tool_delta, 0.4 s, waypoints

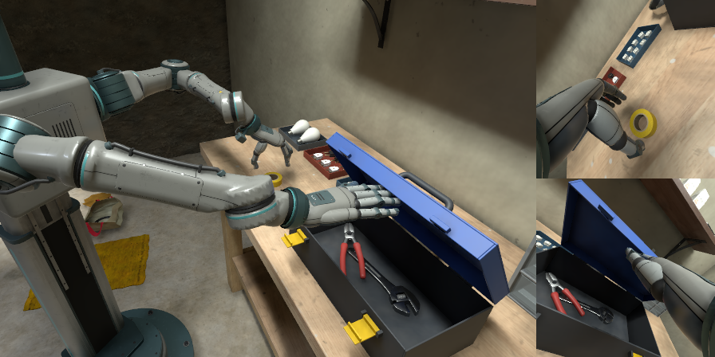R 142 420 472, 46 87 14, 83 -48 28, 26, tips 56 104 74, 27 140 92, 4 150 97, -17 141 92, -40 121 80. L 8 535 902, -1 99 11, -99 1 -16, 82, tips 15 1 122, 22 -95 121, 4 -97 123, -13 -97 120, -28 -96 102. Camera 607, 0 55 84, 100 1 0

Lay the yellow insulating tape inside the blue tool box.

R500500500500500500501t500500500i500500500m500501499r500500500l500500500 L502499539499499499498t500500500i499501501m500502500r500502500l500500500
